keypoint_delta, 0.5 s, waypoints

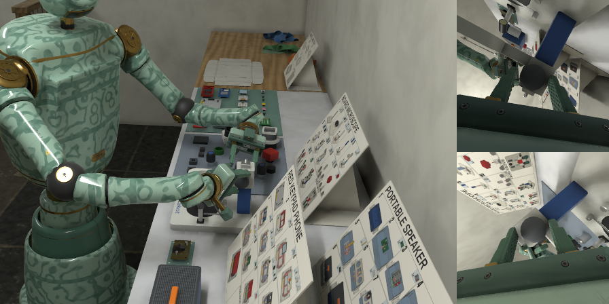R 52 685 1200, 59 31 74, -49 87 3, 53. L 61 685 1299, -13 33 -94, 97 25 -4, 53. Base. Camera 826, 1 44 90, 100 -3 0

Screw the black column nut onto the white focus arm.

R471486466503497497498504499 L509485537501513506499522507 B500500500
